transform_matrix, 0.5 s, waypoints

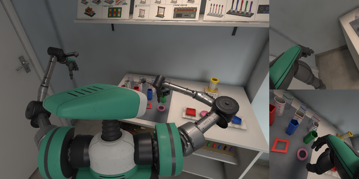R 542 -255 132, -1 0 -100, 88 -47 -1, 47, tips 15 15 125, 24 77 125, 6 77 125, -10 40 66, -21 39 60. L 669 328 285, 0 0 -100, -100 0 0, 96, tips 15 12 123, 21 -106 124, 4 -106 125, -13 -107 122, -28 -104 102. Base. Camera -237 -103 784, 81 2 -59, -1 -100 -5
right matrix: 0.466 0.885 -0.006 0.542 0.885 -0.466 0.000 -0.255 -0.003 -0.005 -1.000 0.132; gripper: 0.047; thumb: 0.015 0.015 0.125; index: 0.024 0.077 0.125; middle: 0.006 0.077 0.125; ring: -0.010 0.040 0.066; little: -0.021 0.039 0.060
left matrix: -0.002 -1.000 -0.003 0.669 -1.000 0.002 0.000 0.328 0.000 0.003 -1.000 0.285; gripper: 0.096; thumb: 0.015 0.012 0.123; index: 0.021 -0.106 0.124; middle: 0.004 -0.106 0.125; ring: -0.013 -0.107 0.122; little: -0.028 -0.104 0.102
base: 0.000 0.000 0.000

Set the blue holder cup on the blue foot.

right matrix: 0.465 0.885 -0.006 0.545 0.885 -0.465 0.004 -0.246 0.001 -0.007 -1.000 0.129; thumb: 0.015 0.016 0.125; index: 0.023 0.078 0.125; middle: 0.006 0.078 0.125; ring: -0.010 0.040 0.067
left matrix: -0.002 -1.000 -0.003 0.669 -1.000 0.002 0.000 0.328 0.000 0.003 -1.000 0.286
